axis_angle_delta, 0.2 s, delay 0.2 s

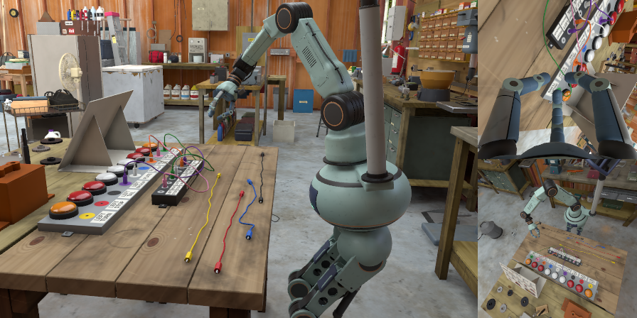R 446 -249 193, 42 49 -77, 85 8 52, 28, tips 0 -22 146, 19 11 147, -19 11 147. Base. Camera 200 1369 464, 9 -96 -27, -100 -9 1

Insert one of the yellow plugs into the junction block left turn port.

position: -1.2 11.6 -1.3; rotation: 0.51 0.67 -0.53 18.0; gripper: 2.7; thumb: 0.0 0.0 0.0; index: 0.0 0.0 0.0; middle: 0.0 0.0 0.0
